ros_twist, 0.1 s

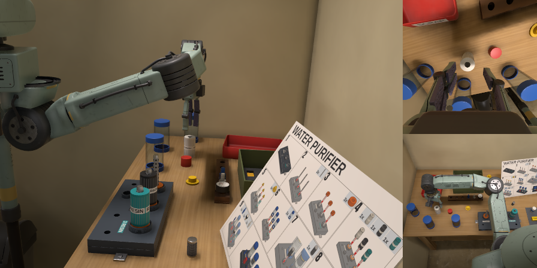R 657 284 122, -1 0 -100, -50 -86 1, 58. Base. Camera 437 -935 459, 20 94 -29, 98 -20 4

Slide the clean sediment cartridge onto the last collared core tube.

twist: {linear: {x: 0.007, y: 0.014, z: -0.034}, angular: {x: 0.00, y: 0.00, z: 0.00}}
gripper: {position: 0.058}
cmd_vel: {linear: {x: 0.000, y: 0.000}, angular: {z: 0.00}}
